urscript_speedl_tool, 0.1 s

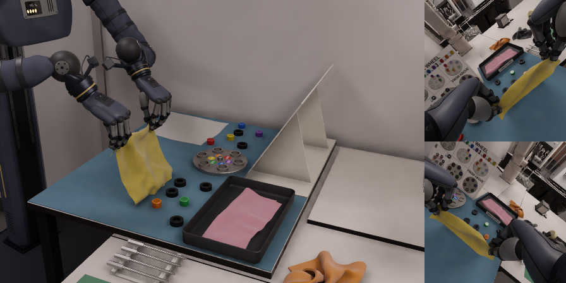R -226 498 1094, 3 99 11, 97 0 -25, 0, tips 14 37 126, 21 51 126, 3 52 126, -13 47 121, -28 49 109. L -160 519 1251, -5 99 -9, -84 1 54, 0, tips 15 -38 125, 21 -50 126, 4 -48 126, -13 -47 121, -28 -49 109. Base. Camera 670, 1 41 91, 100 -2 0

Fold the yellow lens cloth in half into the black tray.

speedl(in_tool([0.000, -0.057, 0.060, 0.00, 0.00, 0.00]), a=5) # right
rq_move(255) # right
set_thumb([0.000, 0.000, 0.000]) # right
set_index([0.000, 0.000, 0.000]) # right
set_middle([0.000, 0.000, 0.000]) # right
set_ring([0.000, 0.000, 0.000]) # right
set_little([0.000, 0.000, 0.000]) # right
speedl(in_tool([0.006, 0.058, 0.058, 0.00, 0.00, 0.00]), a=5) # left
rq_move(255) # left
set_thumb([0.000, 0.000, 0.000]) # left
set_index([0.000, 0.000, 0.000]) # left
set_middle([0.000, 0.000, 0.000]) # left
set_ring([0.000, 0.000, 0.000]) # left
set_little([0.000, 0.000, 0.000]) # left
set_base([0.000, 0.000, 0.00])
